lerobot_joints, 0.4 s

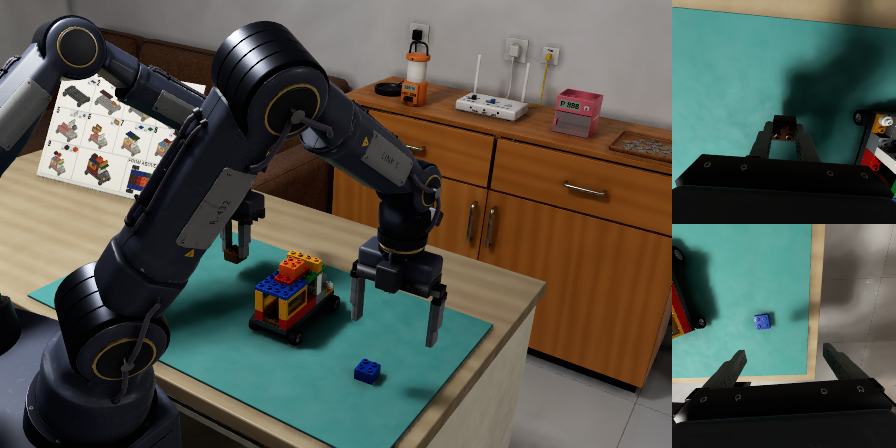R joints 27 18 7 102 -25 56 -11, 408 -391 138, 0 0 -100, 5 -100 0, 110. L joints -23 56 -5 75 -17 56 30, 547 27 70, 1 0 -100, 0 -100 0, 31. Torso joints 522. Base. Camera -393 -779 719, 77 47 -43, 54 -84 5
{"right_j1.pos": 27.5, "right_j2.pos": 17.7, "right_j3.pos": 6.6, "right_j4.pos": 102.0, "right_j5.pos": -25.0, "right_j6.pos": 55.6, "right_j7.pos": -11.0, "right_grip.pos": 100, "left_j1.pos": -23.2, "left_j2.pos": 56.4, "left_j3.pos": -5.4, "left_j4.pos": 75.3, "left_j5.pos": -17.3, "left_j6.pos": 56.1, "left_j7.pos": 30.4, "left_grip.pos": 28, "t1.pos": 521.5, "forward.pos": 0.0, "left.pos": 0.0, "turn_left.pos": 0.0}

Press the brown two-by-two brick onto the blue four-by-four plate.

{"right_j1.pos": 27.5, "right_j2.pos": 17.7, "right_j3.pos": 6.6, "right_j4.pos": 102.0, "right_j5.pos": -25.0, "right_j6.pos": 55.6, "right_j7.pos": -11.0, "right_grip.pos": 100, "left_j1.pos": -35.2, "left_j2.pos": 52.0, "left_j3.pos": -4.4, "left_j4.pos": 74.7, "left_j5.pos": -14.9, "left_j6.pos": 65.1, "left_j7.pos": 40.9, "left_grip.pos": 0, "t1.pos": 521.5, "forward.pos": -0.1, "left.pos": 0.1, "turn_left.pos": 0.0}
